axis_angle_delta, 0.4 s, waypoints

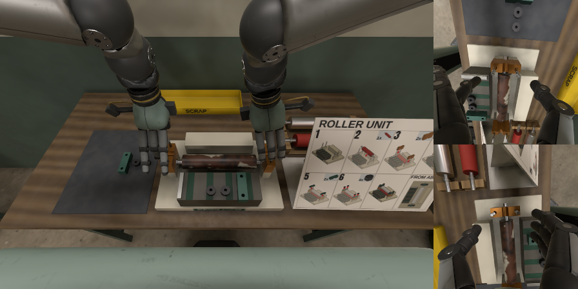R 416 -140 165, -1 -26 -97, -100 0 1, 89, tips 0 -54 145, 23 53 147, 0 53 147, -23 53 147. L 417 146 165, 0 1 -100, 100 0 0, 89, tips 0 54 145, 23 -101 130, 0 -53 147, -23 -102 129. Base. Head 0 55. Camera 127 0 558, 57 0 -82, 0 -100 0

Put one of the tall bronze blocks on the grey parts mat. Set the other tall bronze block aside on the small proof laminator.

right position: 0.0 -0.1 -0.1; rotation: 0.98 0.08 -0.20 0.1; gripper: 9.4; thumb: 0.0 -0.4 0.1; index: 0.0 0.9 0.0; middle: 0.0 0.4 0.0; ring: 0.0 1.0 0.0
left position: -0.1 0.0 0.0; rotation: -0.97 -0.20 0.09 0.1; gripper: 9.0; thumb: 0.0 0.0 0.0; index: 0.0 -0.2 -0.1; middle: 0.0 0.0 0.0; ring: 0.0 0.0 0.0
base: 0.0 0.0 0.0
